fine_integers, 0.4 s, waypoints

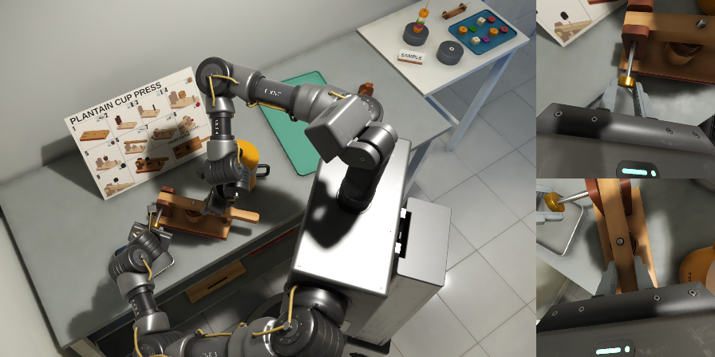R 437 -160 100, 47 3 -88, 6 -100 0, 28. L 559 -46 92, 25 -59 -77, -96 -6 -26, 26. Base. Camera 119 506 1435, 10 -52 -85, -96 -27 5
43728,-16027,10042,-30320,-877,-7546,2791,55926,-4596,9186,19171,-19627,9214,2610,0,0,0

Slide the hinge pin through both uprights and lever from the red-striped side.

43734,-16029,10021,-30310,-869,-7557,0,56013,-5593,9180,19161,-19643,9209,0,-12,0,1
